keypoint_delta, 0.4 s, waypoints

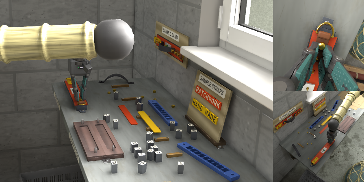R -205 564 1607, 0 100 0, -96 0 -28, 12. Camera 612, 1 32 95, 100 -4 0

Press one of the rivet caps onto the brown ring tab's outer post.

R499508498490499498513500505
